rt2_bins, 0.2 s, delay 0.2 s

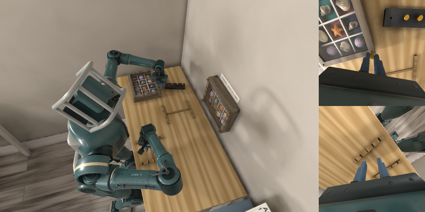R 272 -19 122, 2 -1 -100, -95 31 -2, 31. L 359 489 99, 0 1 -100, 95 -31 0, 13. Base. Camera 284 -539 1180, 4 62 -78, 100 -7 0

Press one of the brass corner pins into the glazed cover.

0 128 128 128 128 128 128 184 128 127 124 128 128 128 255 128 128 128
